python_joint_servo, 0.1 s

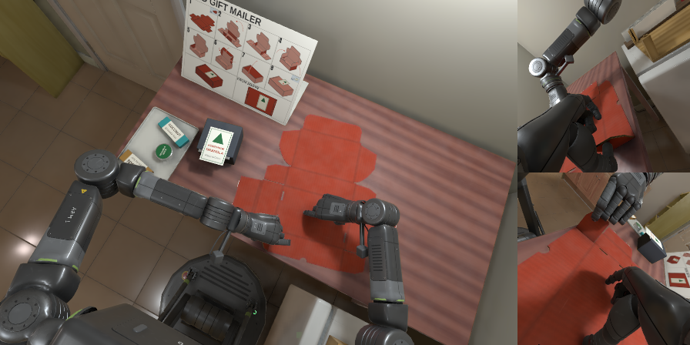R joints 59 41 -63 69 104 -78 -84, 495 -223 904, 4 1 -100, -19 98 0, 67, tips 16 -9 122, 15 102 124, 6 43 75, -10 40 66, -22 39 60. L joints 69 24 -92 108 58 -35 13, 359 -108 947, 6 -24 -97, -21 95 -25, 26, tips 16 -18 107, 16 -75 107, 6 -43 74, -10 -40 66, -21 -39 60. Torso joints 369. Base. Camera 273 -99 1870, 26 12 -96, 44 -90 1
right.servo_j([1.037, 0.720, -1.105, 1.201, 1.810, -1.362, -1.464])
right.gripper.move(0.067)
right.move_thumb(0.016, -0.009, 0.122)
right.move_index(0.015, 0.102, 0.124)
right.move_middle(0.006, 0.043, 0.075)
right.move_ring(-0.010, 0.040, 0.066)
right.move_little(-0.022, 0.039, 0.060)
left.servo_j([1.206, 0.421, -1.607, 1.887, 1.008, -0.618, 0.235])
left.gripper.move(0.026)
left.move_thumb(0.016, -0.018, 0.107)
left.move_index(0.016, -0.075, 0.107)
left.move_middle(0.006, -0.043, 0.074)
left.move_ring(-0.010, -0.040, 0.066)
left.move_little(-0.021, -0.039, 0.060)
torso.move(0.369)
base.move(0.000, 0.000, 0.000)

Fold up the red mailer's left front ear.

right.servo_j([1.029, 0.718, -1.114, 1.193, 1.793, -1.350, -1.464])
right.gripper.move(0.051)
right.move_thumb(0.018, -0.008, 0.123)
right.move_index(0.015, 0.091, 0.127)
right.move_ring(-0.010, 0.040, 0.067)
right.move_little(-0.021, 0.039, 0.060)
left.servo_j([1.239, 0.305, -1.603, 1.801, 1.043, -0.689, 0.252])
left.move_thumb(0.017, -0.019, 0.106)
left.move_index(0.016, -0.075, 0.108)
left.move_little(-0.020, -0.039, 0.060)
